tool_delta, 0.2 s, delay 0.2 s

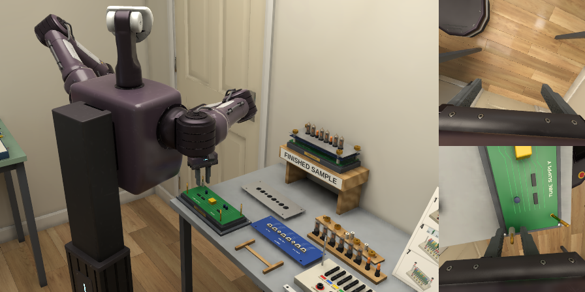R -58 885 1573, 0 100 0, -88 0 -48, 30. L -450 775 1741, 0 100 0, -77 0 64, 110. Base. Camera 1741, 0 42 91, 100 -1 0

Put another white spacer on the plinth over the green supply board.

R521489453500500488500 L500500500 B500500500
